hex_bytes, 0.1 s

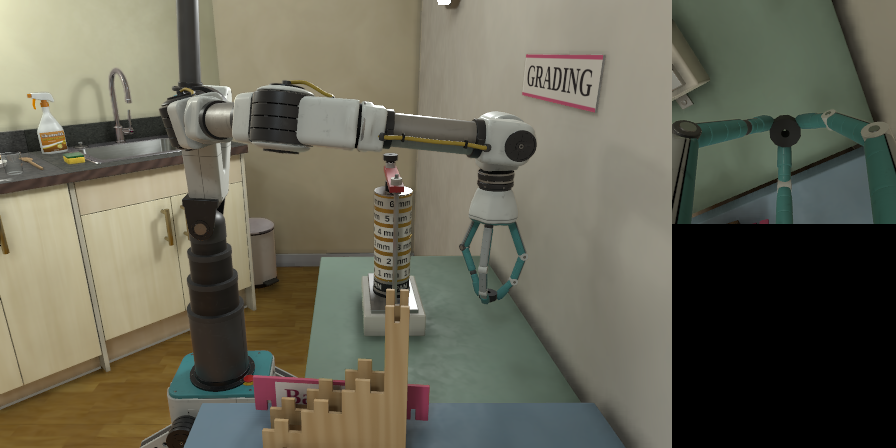R 272 427 823, 1 100 -1, 53 -2 -85, 25, tips 0 -18 198, 17 10 199, -16 10 199. Base. Camera 569, -1 33 95, 100 2 0

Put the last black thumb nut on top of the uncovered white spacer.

7AE7686FE7F77F87AAF11800800800800800800800800800800800800
